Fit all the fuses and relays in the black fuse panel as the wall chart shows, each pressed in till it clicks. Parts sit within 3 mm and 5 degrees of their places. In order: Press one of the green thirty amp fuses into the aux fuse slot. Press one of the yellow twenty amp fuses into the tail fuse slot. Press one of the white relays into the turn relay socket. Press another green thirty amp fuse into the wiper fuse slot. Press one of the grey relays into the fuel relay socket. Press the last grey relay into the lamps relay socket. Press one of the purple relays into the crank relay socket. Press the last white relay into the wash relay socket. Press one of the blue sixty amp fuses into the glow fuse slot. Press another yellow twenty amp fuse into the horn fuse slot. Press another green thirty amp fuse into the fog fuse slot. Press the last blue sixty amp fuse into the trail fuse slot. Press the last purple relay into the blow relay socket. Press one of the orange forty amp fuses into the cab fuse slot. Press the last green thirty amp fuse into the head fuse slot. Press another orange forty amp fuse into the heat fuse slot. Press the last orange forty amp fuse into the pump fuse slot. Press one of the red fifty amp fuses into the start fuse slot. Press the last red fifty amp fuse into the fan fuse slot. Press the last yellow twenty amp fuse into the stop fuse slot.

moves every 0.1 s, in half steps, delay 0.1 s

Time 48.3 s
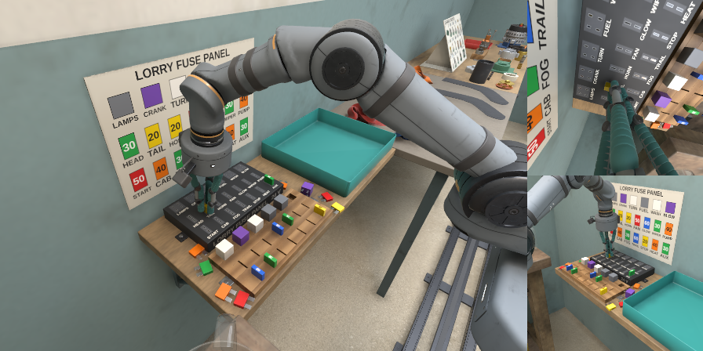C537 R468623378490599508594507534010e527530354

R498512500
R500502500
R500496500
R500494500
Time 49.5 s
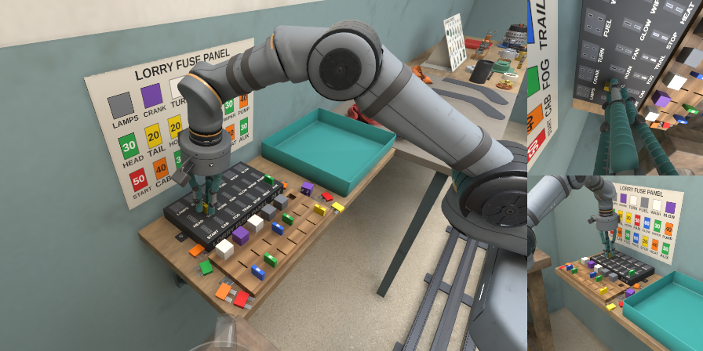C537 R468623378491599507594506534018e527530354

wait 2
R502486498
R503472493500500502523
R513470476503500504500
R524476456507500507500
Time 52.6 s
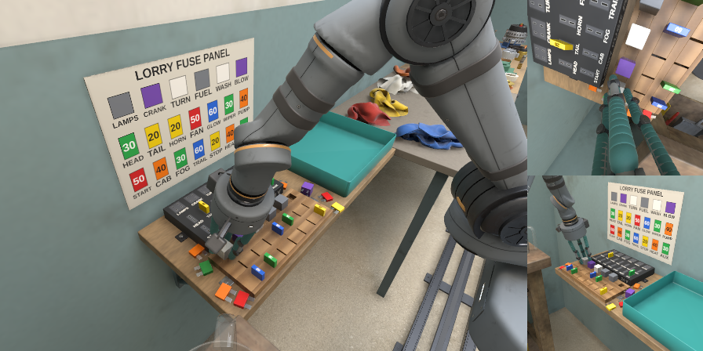C537 R481626351476595519592516537033e537510331

R500468502
R494444515
R487434534
R476448560
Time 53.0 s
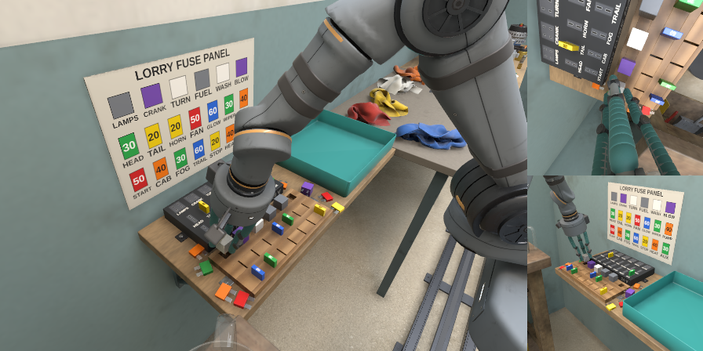C537 R481617353476595520592516537033e542506333

R467470581
R461488594
R459496599
R461500598
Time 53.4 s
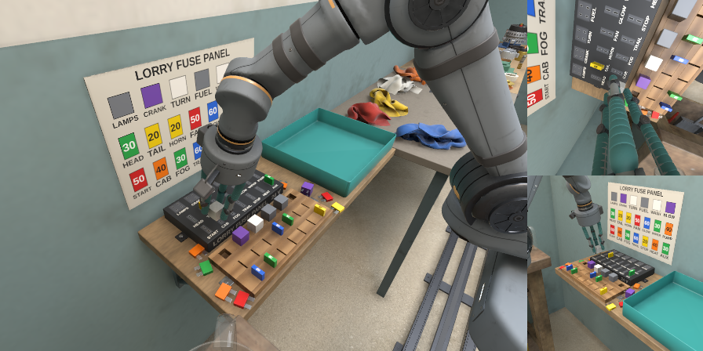C537 R474611371477595519592515536033e539511345

R461500598
R461502596
R464506588
R473518564
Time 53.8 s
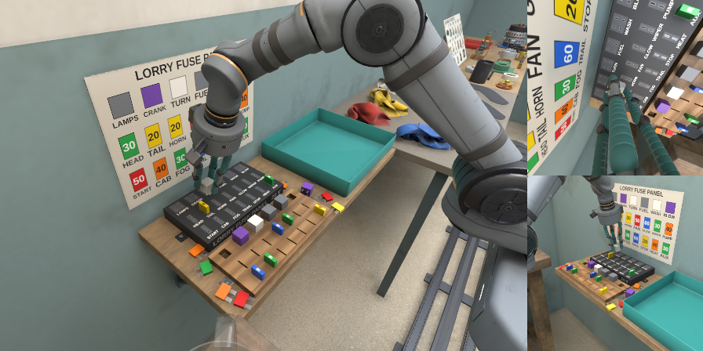C537 R467612392477596519592515536033e534522357

R483528539
R490526518
R497520507500502502500
R500510500
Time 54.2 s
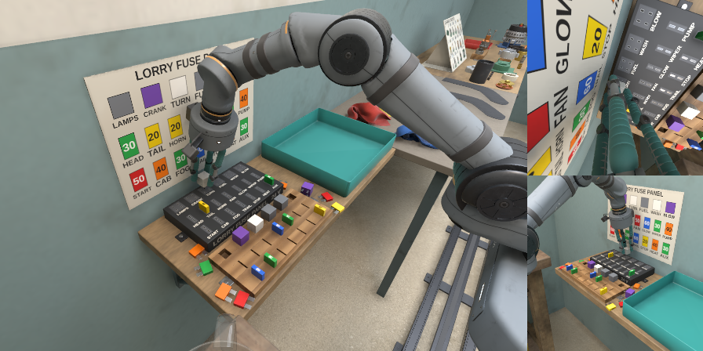C537 R463617399476595519592516537033e531528361

R500504500
hold
hold
hold
R500500500500498500500
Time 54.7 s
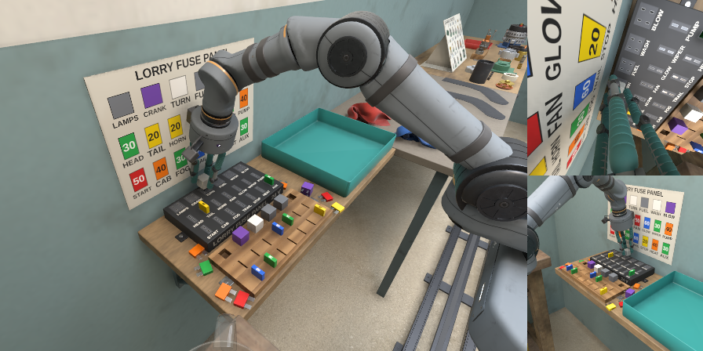C537 R464618399476595519592516536033e531528361

R502502500
R502506500
R500510498
R500514498
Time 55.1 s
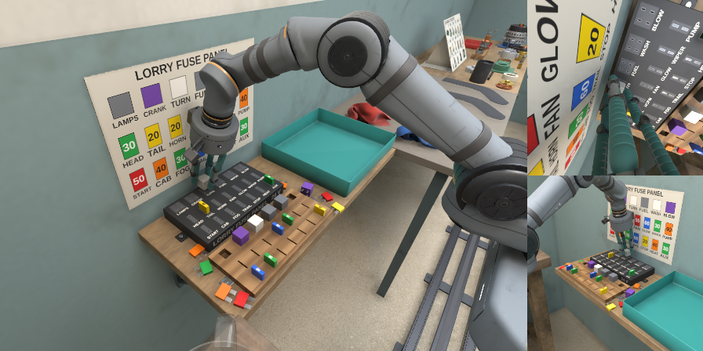C537 R464619399476595519592516537033e532528361

R500514500
R500512500
hold
R500512500
hold
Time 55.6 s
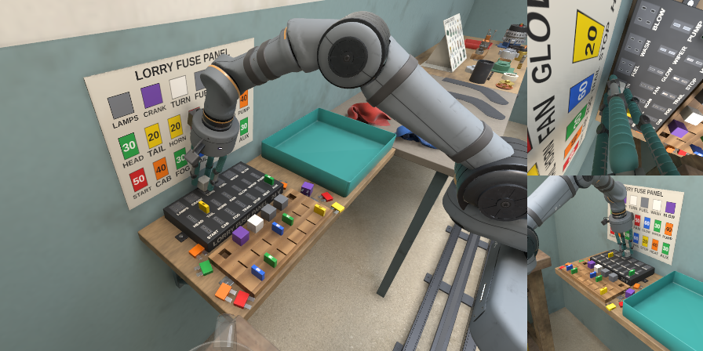C537 R464619399475595519591516537033e531528361

R500514500
R498522500500500500500
R498530500
R496536503500500500500
R496544503
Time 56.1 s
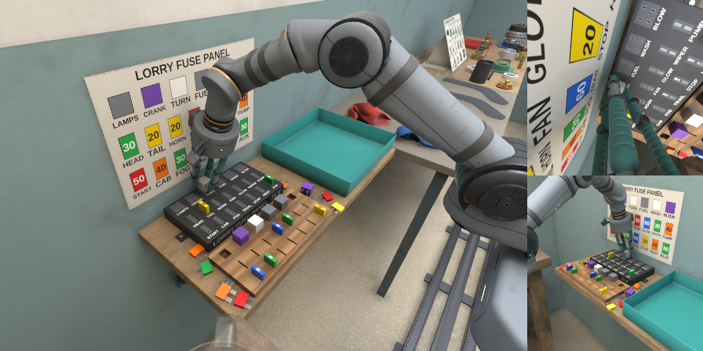C537 R464620399474595520591517537033e531528361

R494546503500502498500
hold
R496528503
R498514502
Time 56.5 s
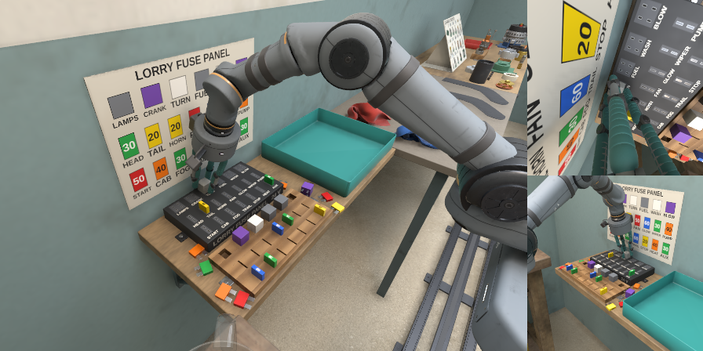C537 R464622399474594521591517537033e531529361

R498504502495500497500
R500494500495500497500
R500492500
hold
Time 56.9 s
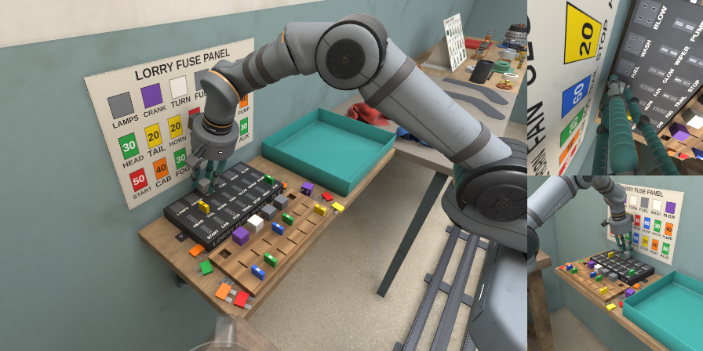C537 R464622399476595519592516537032e531529361

hold
R500496500500500500510
R500500500500500500508
hold
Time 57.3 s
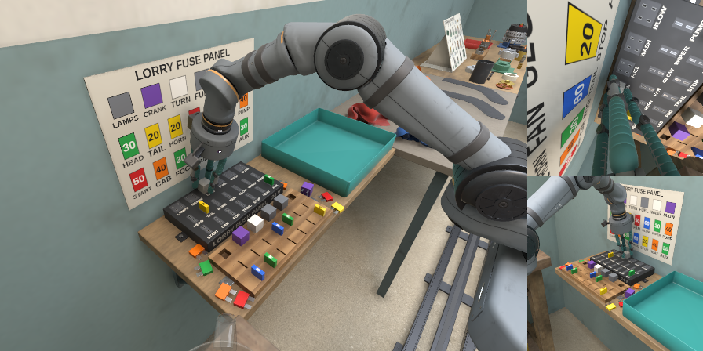C537 R464621399476595519592516537037e531529361

hold
hold
hold
hold
hold
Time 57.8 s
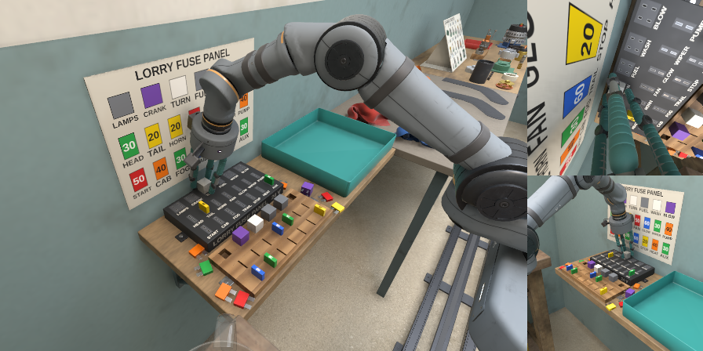C537 R464622399476595519592516537041e531529361

R502484500
R508464497498500500480
R530458486497500496500
R555464476495500493500
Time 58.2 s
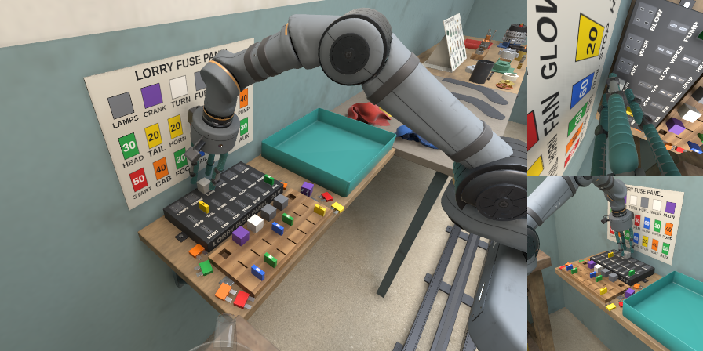C537 R467616398477596518592515537037e534524361

R578478465493502491500
R595494456490502487500
R602500453488500486500
R604502453488500486500
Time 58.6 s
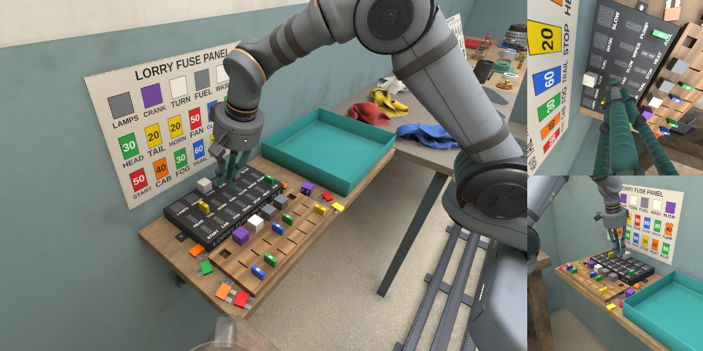C537 R485613389484598512593511536021e544512357

R604502453488502486500
R604502453490502483500
R602506453490500483500
R597514456490500485500
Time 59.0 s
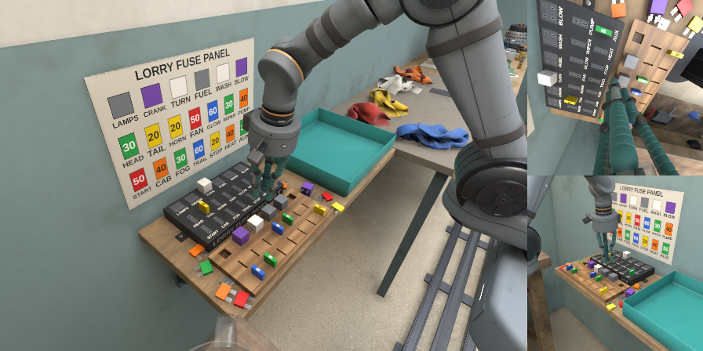C537 R504613380492599506594506534021e552506355

R576530467490500489500
R551540477493500491500
R527538488
R507526495
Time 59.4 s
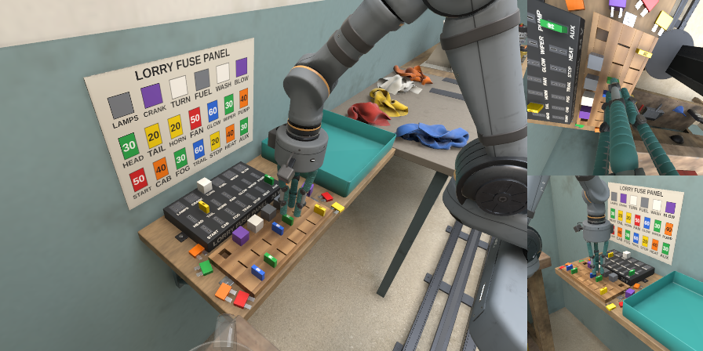C537 R519620373498600500594501534021e556504354

R502514500
hold
hold
R498500500
hold
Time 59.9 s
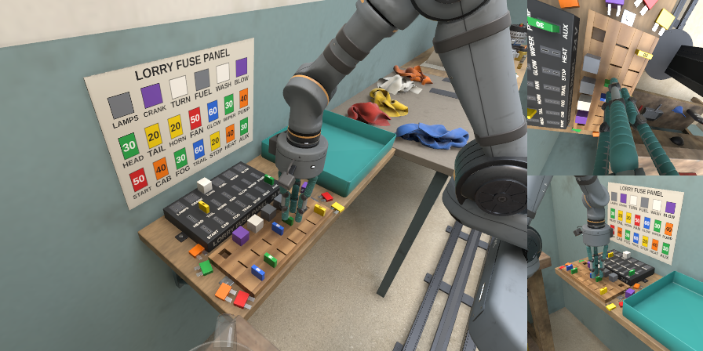C537 R519622373499600500594501534021e555504355

hold
R500514500
R500528500500500500486
R500524500
R500510500
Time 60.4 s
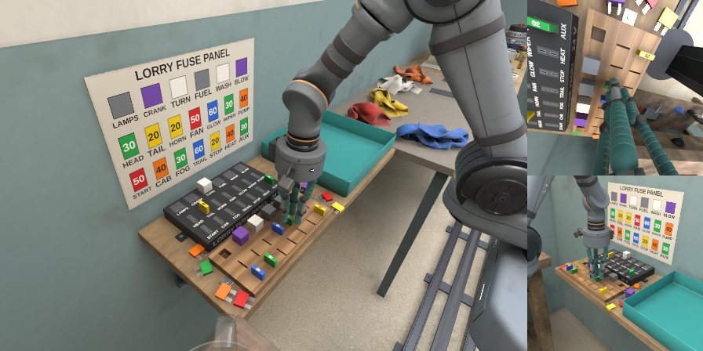C537 R519625373499600500594501534020e553506356

hold
hold
hold
R500484500
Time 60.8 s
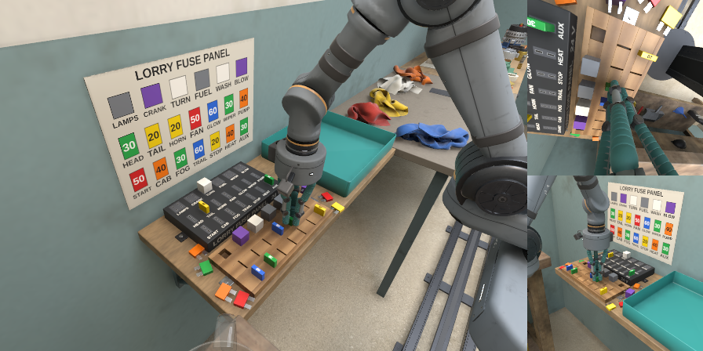C537 R519626373499600500594501534011e552506356

R498462502
R490438512
R478426527
R459438552
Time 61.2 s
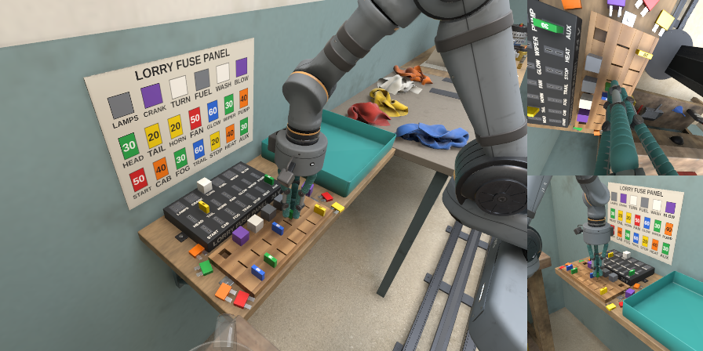C537 R517617375499600500594501534011e557503354

R442462575
R431484586
R429498587
R429508585
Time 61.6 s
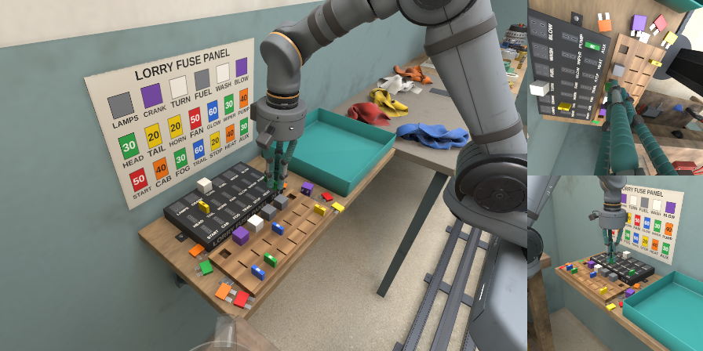C537 R507609388500600499594500534011e552508361

R435514582
R448530564
R466540543
R483536521
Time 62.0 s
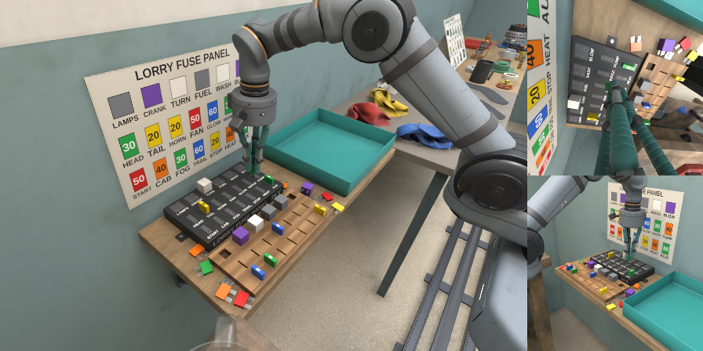C537 R494613406500600499594500534011e540527374

R495526507
R498514502
R500506500
hold
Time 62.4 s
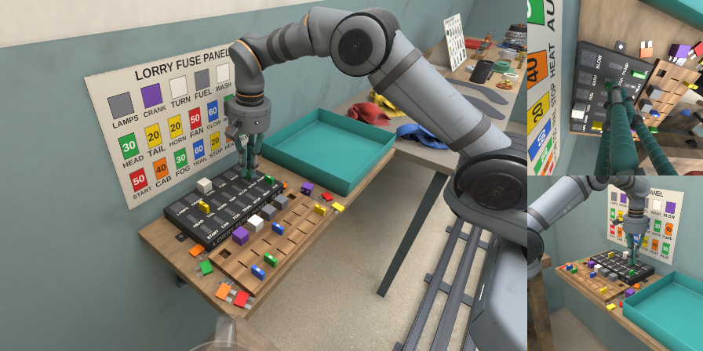C537 R492618408499600500594501534011e539528375

hold
hold
R500506500
R500514500
R500518500
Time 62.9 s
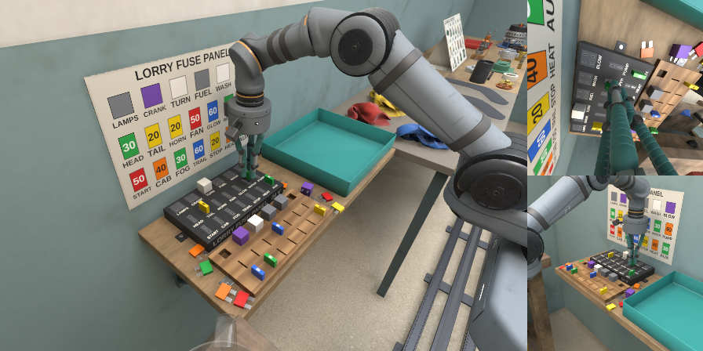C537 R492619407499600500594501534011e539529375

R500516500
R500512500
hold
hold
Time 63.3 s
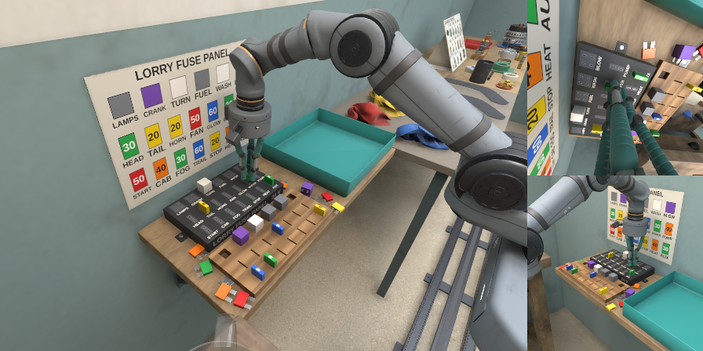C537 R492621407499600501594501534011e539529375

hold
R500514500
R500522500
R500528500
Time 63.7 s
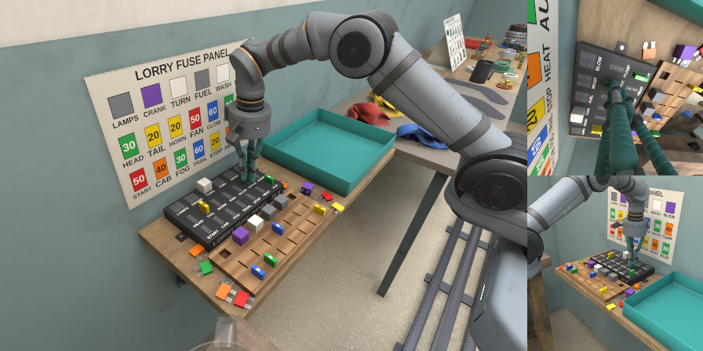C537 R492621407498600501594501534011e539529375

R500534500
R500536500
hold
R500520500
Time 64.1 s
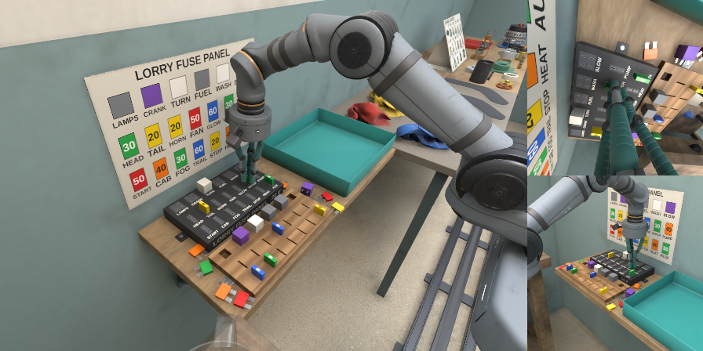C537 R492623407498600501594502534011e539530375

R500510500
R500502500
R500494500
R500492500
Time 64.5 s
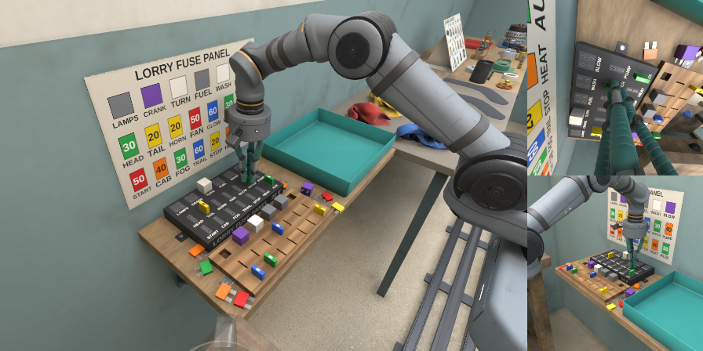C537 R492623407499600500594501534011e539530375

hold
hold
R500496500500500502510
R500500500500500502507
hold
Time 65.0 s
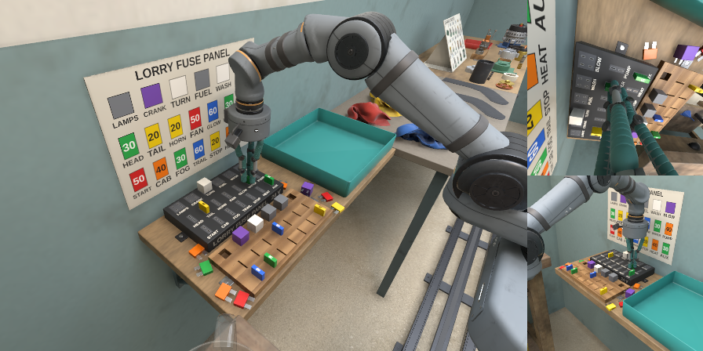C537 R492623407499600500594501534011e539530375

hold
hold
hold
hold
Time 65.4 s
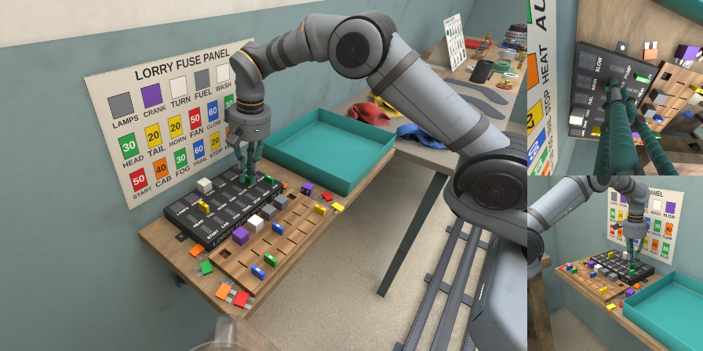C537 R492622408498600500594501534018e539529375

hold
R502488498
R505474495502500500523
R518470485505498505500
R534476471508498511500
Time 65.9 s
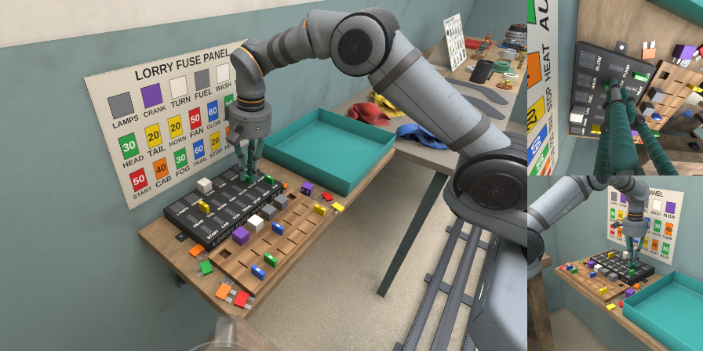C537 R493620407498600501594501534018e540527374

R549486461512500514500e566418466
R556496456514500516500e576426467
R564502453515500518500e576434463
R565502448515500518500e568442456
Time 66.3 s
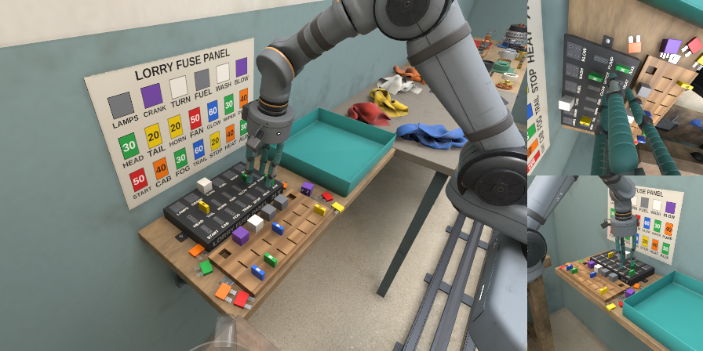C537 R503617398486598511593509535041e557507365

R558502451512500514500
R540502468507500509500
R520506483503500504500
R507510495
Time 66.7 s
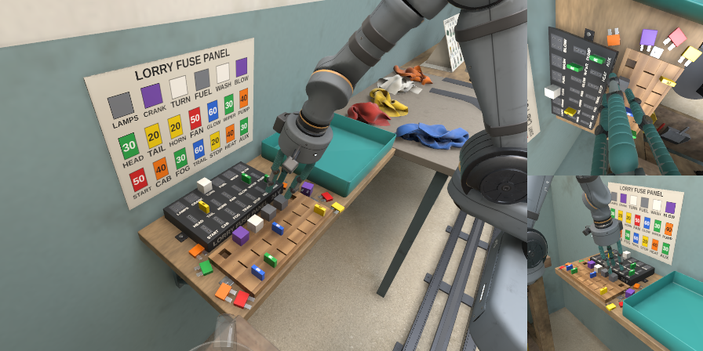C537 R513616390476595519592516537041e564501358

R502508498
R500506500
hold
hold
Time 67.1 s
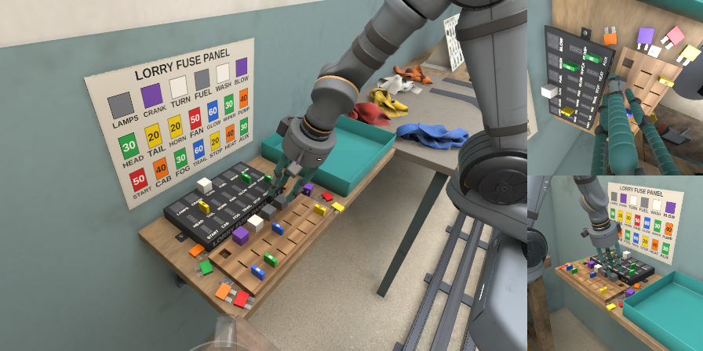C537 R514618389475595519592516537041e564501358

hold
R500514500
R500530500500498500500
R500536500
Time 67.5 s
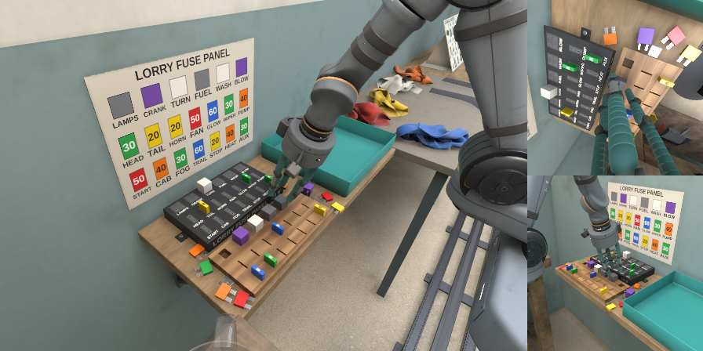C537 R514620389476595519592516537041e561502359

R500532500500500500484
R500520498
R500508498
hold
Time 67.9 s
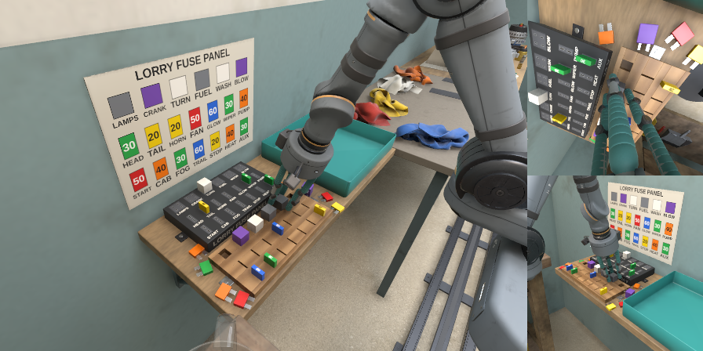C537 R513626389475595519591516537034e557505359

hold
hold
hold
hold
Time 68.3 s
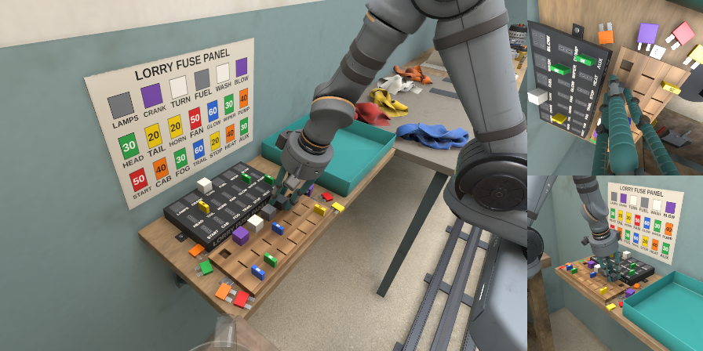C537 R514626389476595519591516537033e557504359

R500482502
R497464505
R479446509
R456440516500500502490
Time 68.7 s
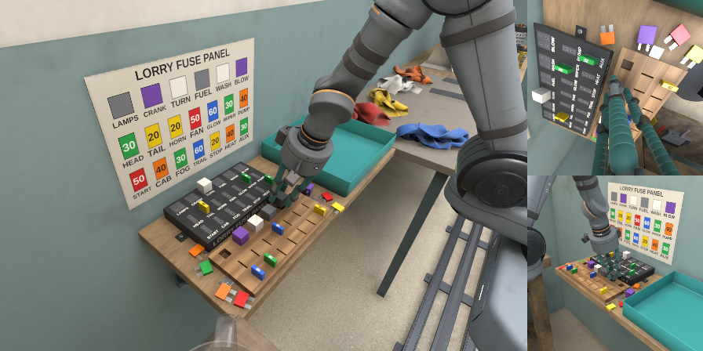C537 R513621390476595519592515537033e562502359

R425458527
R405482540
R395496545
R395498545500502502500
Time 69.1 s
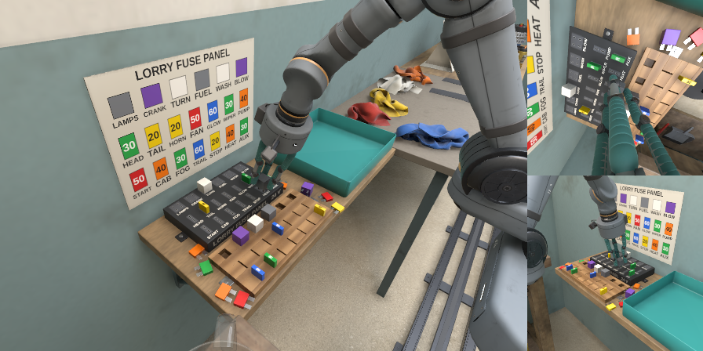C537 R499613395476595519592515537032e558505361

R397498543
R401500542
R422510533
R449518525
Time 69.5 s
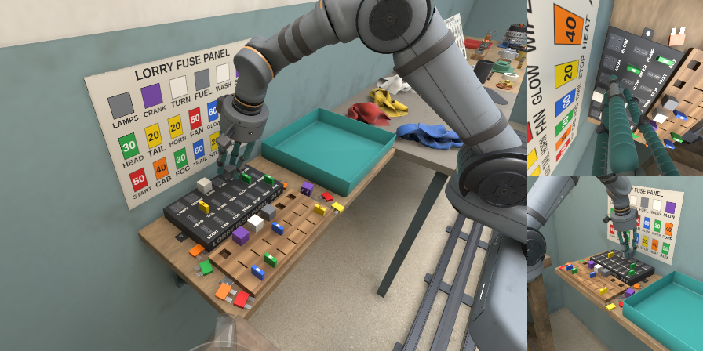C537 R475613406477596518592515536032e540522367

R476520514
R493520505
hold
R500504502
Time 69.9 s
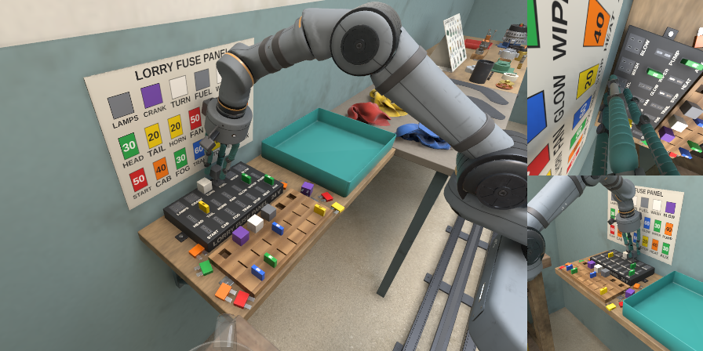C537 R471617408476595519592516536032e537526368

hold
hold
R500500500
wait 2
R500502500
R502504500
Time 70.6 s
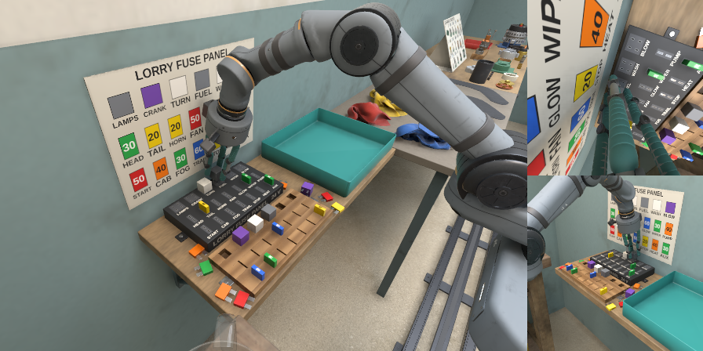C537 R471618408476595519592516536032e537526368

R502506500
R500508500
R500512500
R500514500
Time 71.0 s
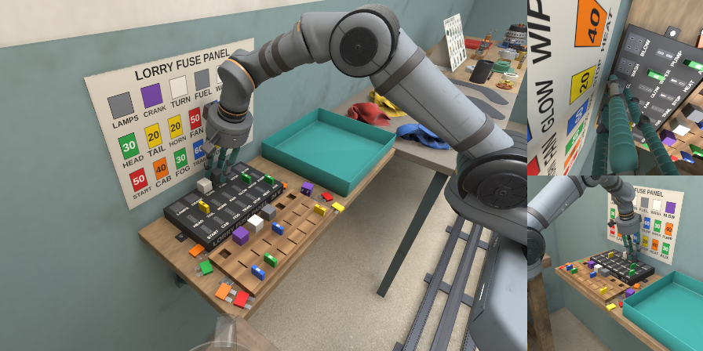C537 R471619408476595519592516536032e537526368

R500514500
hold
hold
R498522500502502500500
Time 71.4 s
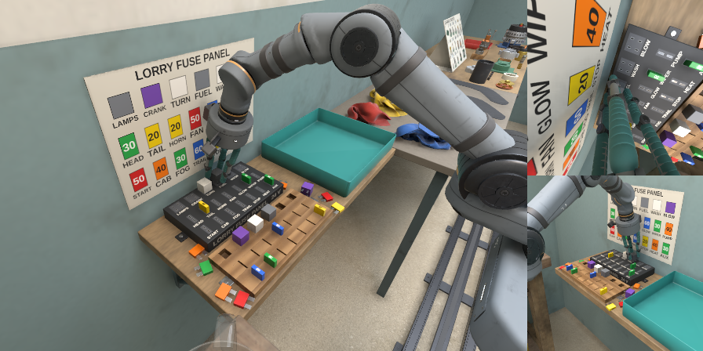C537 R471620408475595519592516536032e537527369

R498530502
R496536503502500500500
R495544505
R495546505
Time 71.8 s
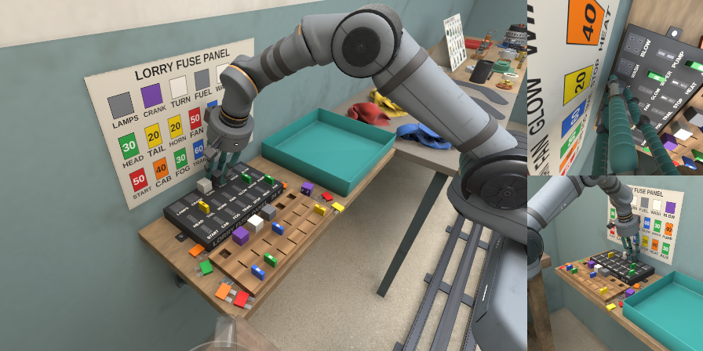C537 R471621408474594521591517537032e537527368

R495544505498502498500
R497528505
R498514502
R498504502497502496500
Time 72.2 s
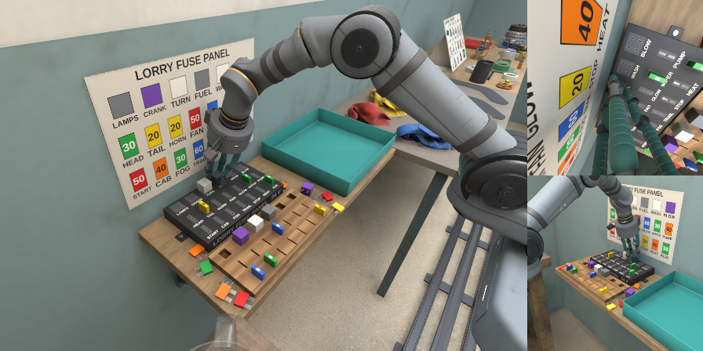C537 R471622408474594521591517537032e536527368

R500494500
R500492500498500498500
hold
hold
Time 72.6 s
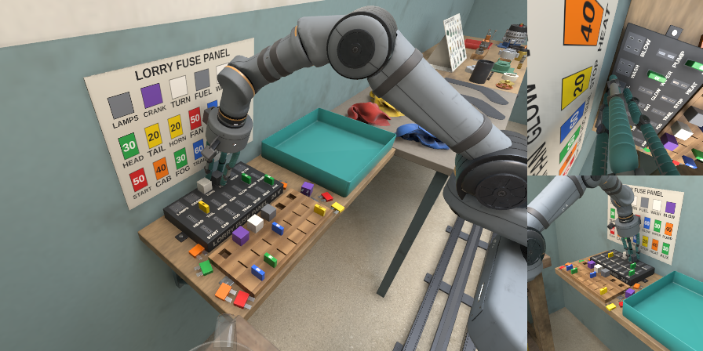C537 R471622408476595520592516536032e537527368

R500496500500500500510
R500500500500500500504
hold
hold
